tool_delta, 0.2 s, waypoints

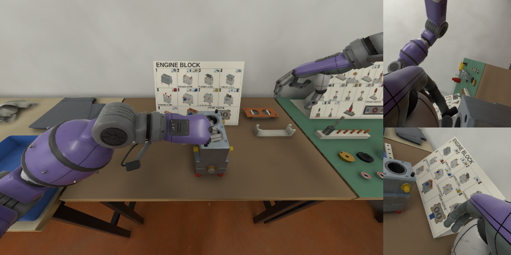R 317 221 346, 0 100 0, -71 0 71, 71, tips 15 4 124, 24 89 125, 6 89 125, -10 40 66. L 49 268 232, 52 68 52, -85 41 33, 0, tips 18 -36 106, 19 -56 107, 7 -44 65, -10 -42 57. Base. Head 0 45. Camera 1265, 0 71 71, 100 0 0

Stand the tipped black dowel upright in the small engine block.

R500500500500500500501t500500500i500500500m500500500r500500500 L500499499512490510501t500497499i501502499m500500500r500501500 E500500
